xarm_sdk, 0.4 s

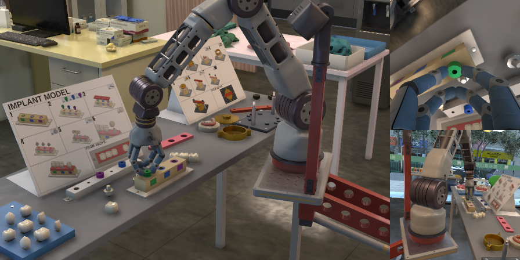R 709 309 66, 9 -11 -99, 74 67 -1, 17, tips 19 -17 147, 18 17 146, -18 6 143, -18 -5 142. Base. Camera 82 1785 826, 28 -88 -37, -95 -30 0
arm.set_servo_cartesian([709.4, 308.9, 66.0, -179.7, 8.1, 132.4])
arm.set_gripper_position(116)
arm.move_thumb(18.6, -16.6, 146.6)
arm.move_index(18.4, 16.6, 146.2)
arm.move_middle(-18.4, 6.0, 142.7)
arm.move_ring(-18.4, -4.5, 142.4)
base.move(0.0, 0.0, 0.0)

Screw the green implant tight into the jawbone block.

arm.set_servo_cartesian([694.2, 305.0, 66.0, -179.8, 8.2, 75.3])
arm.set_gripper_position(18)
arm.move_thumb(18.5, 4.5, 137.2)
arm.move_index(18.4, -12.8, 132.1)
arm.move_middle(-18.4, -11.5, 133.5)
arm.move_ring(-18.4, 12.1, 132.9)
